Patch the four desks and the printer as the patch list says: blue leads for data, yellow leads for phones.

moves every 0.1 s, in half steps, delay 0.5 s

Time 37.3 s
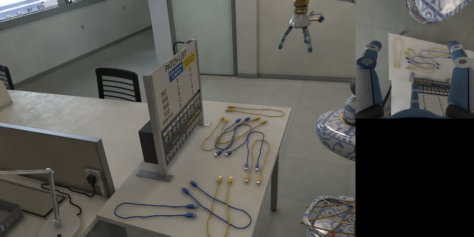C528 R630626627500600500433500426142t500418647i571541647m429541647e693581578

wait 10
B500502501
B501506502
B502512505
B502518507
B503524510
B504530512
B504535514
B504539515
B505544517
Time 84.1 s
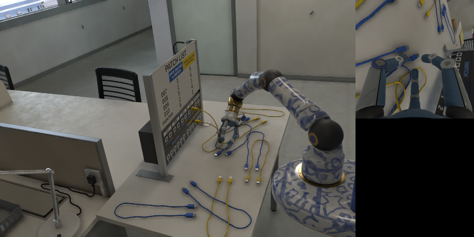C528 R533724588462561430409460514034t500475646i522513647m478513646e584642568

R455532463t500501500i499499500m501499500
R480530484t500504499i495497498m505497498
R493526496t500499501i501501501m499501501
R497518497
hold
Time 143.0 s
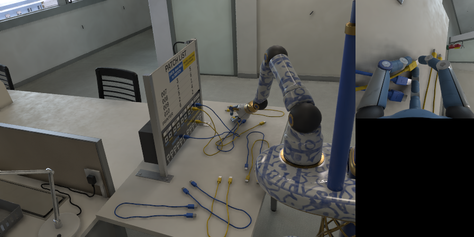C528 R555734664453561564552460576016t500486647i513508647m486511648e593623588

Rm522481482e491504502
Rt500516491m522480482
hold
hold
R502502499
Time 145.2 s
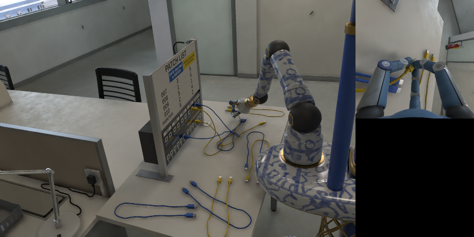C528 R556726664453561564551460576006t500486645i502502640m488509645e594617585

Rt499514493i495497497m515481487
R500504500t499516491i493496495m518479484
R500504500t499518490i490494493m520478482
R500500500500500500500t499519488i489494492m521478480
hold
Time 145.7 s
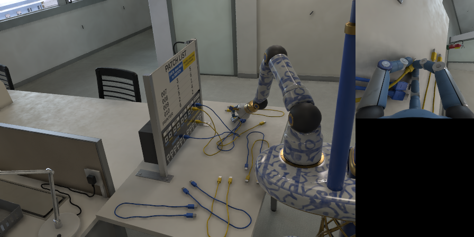C528 R555733664453561564551460576006t500486645i502502640m487509645e593623588

Rt499519489
hold
R500500500
Rt499519489i491494493m522477480
hold
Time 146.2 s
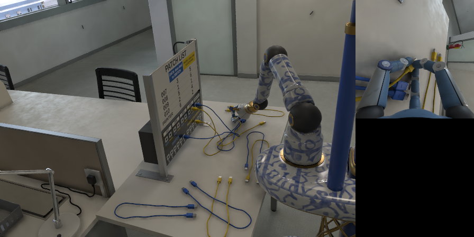C528 R556734664453561564552460576006t500486645i503502640m488508645e593623588

hold
Rt499518489i492495494m522479480
Rt500509495i496498497m511490492
Rt500499500i500501500m500500501
Ri501500500m499500500
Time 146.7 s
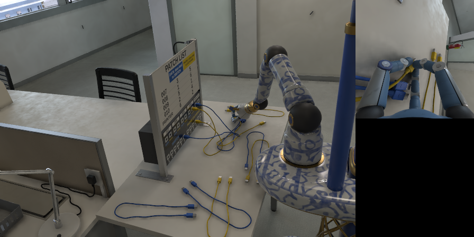C528 R556733664453561564551460576005t500487644i502502640m488509645e593623588

Rt500499500i502501500m498500500
Rt500498500i502501500m498500499
Ri502501500
hold
hold
hold
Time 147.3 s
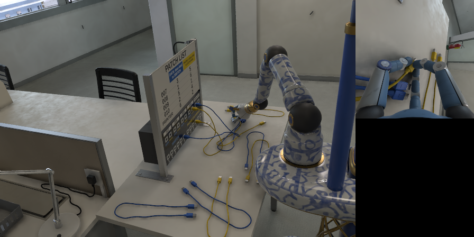C528 R556734664453561564551460576008t500485645i503502640m487510646e593623588

R506492487500496500500t500497500i504502501m497501500
R512486474498492499500t500494501i511506504m495502501
R517474463498488499500t500494502i513507506m495502501
R521470458500486500500t500495501i512506505m496501501
R517472463500486500500t500497501i508504503
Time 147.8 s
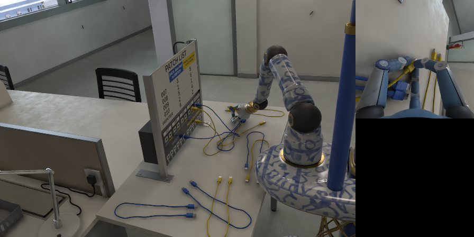C528 R556734664453561564551460576012t500483645i505503640m485510645e593623588

R512480474500490500500
R507490485m499500500
R502496494i501501501
Ri501501501
hold
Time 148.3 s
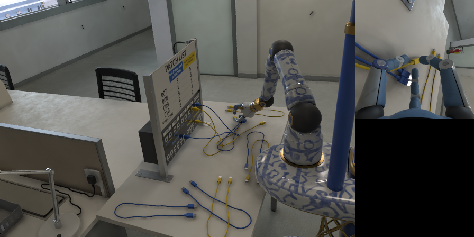C528 R560728656448562559544460580029t500476646i518510645m480512646e598617585

R498502506498502499500
R491512537498520499500t500504499i495497498m505497498
R482522566499538502500t500501500i499499500m501500500
R485528556500532500500t500504499i495497498m505497498
R493528529500516500500t500499501i501501501m498501501
R499522510
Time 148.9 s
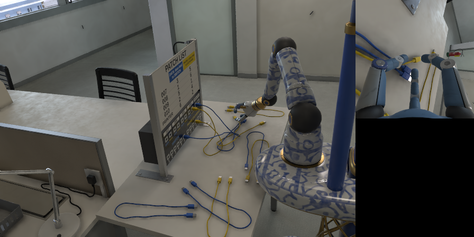C528 R561726653446562557542460582034t500475646i521512647m479512646e600613583

R499516504
R500510500t500499500
hold
Rt500497501
Rt500496502m498499501
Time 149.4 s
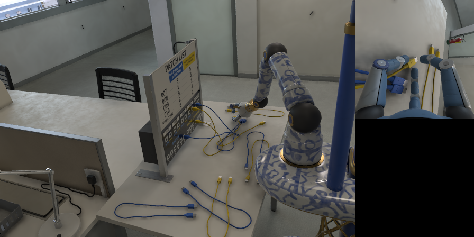C528 R558732665458562566557461572026t500478646i518510645m482510645e592620587

Rt500499502i498498500m500498501
Rt500505501i493496500m505495501
R501510502t500510501i490494500m509493500
Rt500504499i493496497m506495497
Rt500510494i484491490m515489490
R500508500t500516489i478487482m524482480
Rt500518489i480488484m524482481
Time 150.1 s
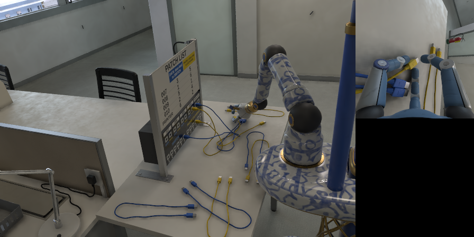C528 R558733665458562567558461572028t500479646i520511647m481512646e591622587

Ri484491487
Rm522481482
Ri484491489
Ri485492490
R500506500
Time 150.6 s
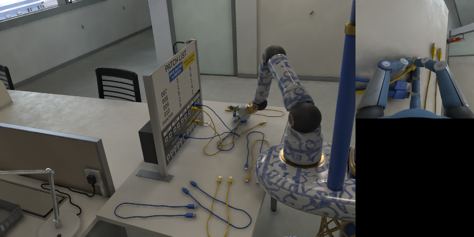C528 R558734665458562567558461572008t500487644i506504642m488511645e591622587

hold
hold
R501500498m522480481
R501492498
R500478500
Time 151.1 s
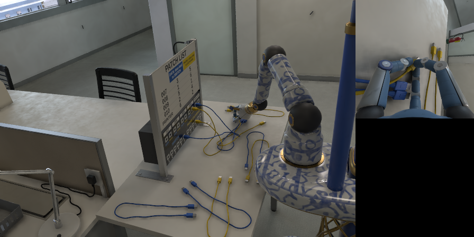C528 R558734665459561567558461571007t500487644i505503640m489510645e591622588

R498464499t500515492i490495494m519481484
R500460500t500511494i496498498m514484488
R500462500
R500478500m514483488
hold
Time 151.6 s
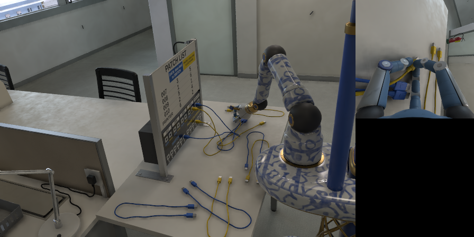C528 R558733665459562567558461572006t500487644i504502640m488510645e591622587

hold
R502484499
R502468492
R497452476502494501500
R485444460502488501500i496499498m514482488
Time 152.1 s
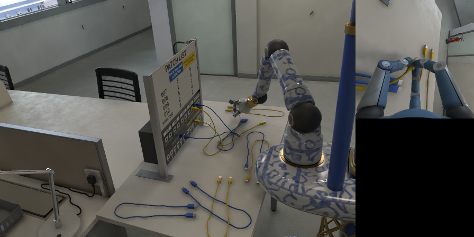C528 R558725665459562567558461572006t500486644i504502640m488509645e593615584

R470448434503480503500t500513493i495498498m515481487e505450462
R454458415505470504500t499516491i493497496m518480484
R447464405507466504500t499518490i490496494m520479482
R446466402507466506500t499519489i489495493m522478480
R443466404505464506500i490495493
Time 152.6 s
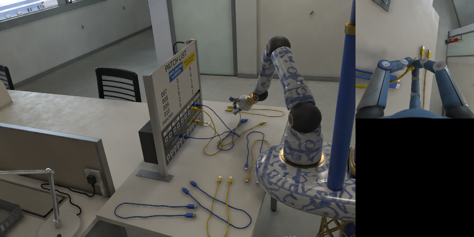C528 R558719663458561566557461572006t500486644i504502640m488509645e594610581

R443468404505462506500t499519489
R443468404504464507500
R443468404504464507500
R440470402504464507500t499519488i491496494
R437478410502466507500
